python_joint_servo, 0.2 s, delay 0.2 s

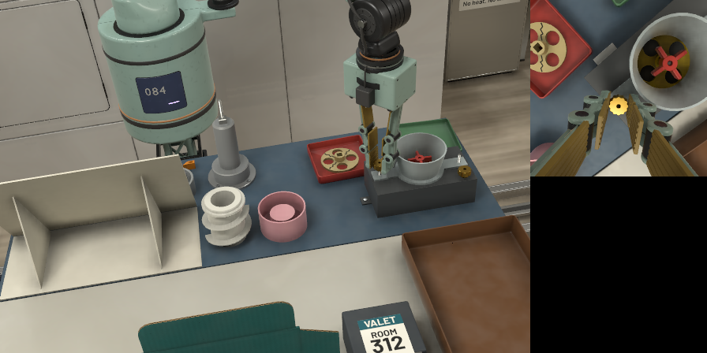R joints -36 45 99 0 36 -96, 677 474 115, 0 0 -100, 74 67 0, 25. Torso joints 156. Camera 1817 169 1037, -78 4 -63, 13 99 -10
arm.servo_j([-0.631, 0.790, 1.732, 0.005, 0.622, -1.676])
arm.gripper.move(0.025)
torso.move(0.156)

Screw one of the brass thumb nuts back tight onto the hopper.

arm.servo_j([-0.631, 0.802, 1.735, 0.005, 0.606, -1.675])
arm.gripper.move(0.014)
